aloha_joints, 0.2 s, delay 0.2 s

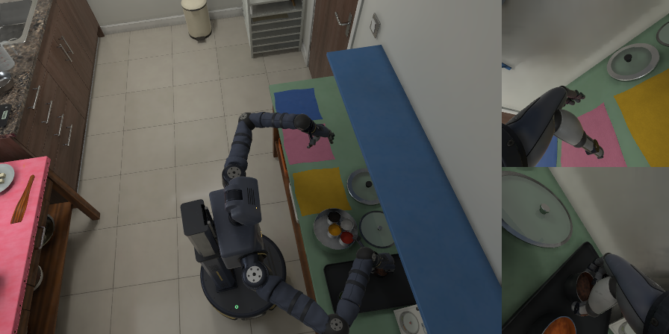R joints 103 51 -108 102 58 -66 50, 610 -278 822, 2 -26 -97, 100 9 0, 43, tips 15 7 125, 15 85 126, 6 43 74, -10 40 66, -22 39 59. L joints 83 69 -58 110 73 -86 37, 530 340 953, 0 0 -100, -100 0 0, 96, tips 15 12 123, 21 -106 124, 4 -106 125, -13 -107 122, -28 -104 102. Torso joints 519. Base. Camera 52 -527 2378, 7 50 -86, 97 -23 -6
[1.456, 1.205, -1.012, 1.922, 1.279, -1.504, 0.653, 1.00, 0.015, 0.012, 0.123, 0.021, -0.106, 0.124, 0.004, -0.106, 0.125, -0.013, -0.107, 0.122, -0.028, -0.104, 0.102, 1.795, 0.895, -1.884, 1.781, 1.013, -1.145, 0.877, 0.44, 0.015, 0.007, 0.125, 0.015, 0.085, 0.126, 0.006, 0.043, 0.074, -0.010, 0.040, 0.066, -0.022, 0.039, 0.059, 0.519, 0.000, 0.000, 0.000]

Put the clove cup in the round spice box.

[1.456, 1.205, -1.012, 1.922, 1.279, -1.504, 0.653, 1.00, 0.015, 0.012, 0.123, 0.021, -0.106, 0.124, 0.004, -0.106, 0.125, -0.013, -0.107, 0.122, -0.028, -0.104, 0.102, 1.795, 0.895, -1.884, 1.781, 1.013, -1.144, 0.877, 0.23, 0.016, 0.022, 0.124, 0.016, 0.070, 0.125, 0.006, 0.043, 0.071, -0.010, 0.040, 0.063, -0.021, 0.040, 0.057, 0.519, 0.000, 0.000, 0.000]
